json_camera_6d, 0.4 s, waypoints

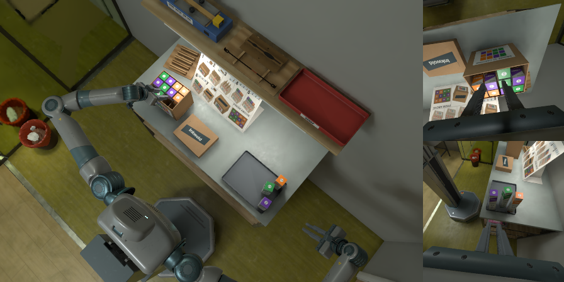R 424 386 1388, -39 -12 91, 64 -74 18, 16. L -263 -247 1660, 40 -12 91, -72 -66 23, 47. Base. Camera 1723, -5 -28 -96
{"right": {"position": [0.424, 0.386, 1.388], "rotation": [-0.655, -0.658, -0.372, 0.645, -0.743, 0.179], "gripper": 0.016}, "left": {"position": [-0.263, -0.247, 1.660], "rotation": [-0.570, 0.745, 0.346, -0.719, -0.657, 0.227], "gripper": 0.047}, "base": [0.000, 0.000, 0.000]}

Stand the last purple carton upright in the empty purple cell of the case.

{"right": {"position": [0.425, 0.386, 1.388], "rotation": [-0.654, -0.658, -0.373, 0.645, -0.743, 0.179], "gripper": 0.016}, "left": {"position": [-0.146, -0.147, 1.601], "rotation": [-0.727, 0.550, 0.411, -0.481, -0.835, 0.267], "gripper": 0.047}, "base": [0.000, 0.000, 0.000]}
